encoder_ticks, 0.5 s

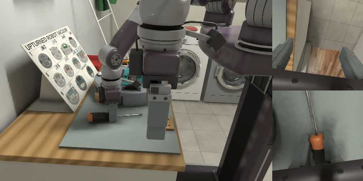R joints -38 81 6 48 1 45 22, 485 140 26, 0 1 -100, -26 97 1, 26. L joints 40 23 19 100 0 38 -40, 360 438 241, 0 0 -100, 0 100 0, 94. Torso joints 793. Base. Camera 389 731 436, 2 -89 -46, -100 -4 3
1621,2966,2116,2595,2054,2557,2302,26,2499,2309,2263,3187,2048,2482,1597,94,793,0,0,2048

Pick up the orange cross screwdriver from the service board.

1623,2869,2136,2670,2060,2560,2284,16,2468,2235,2286,3266,2159,2443,1538,65,793,0,0,2048
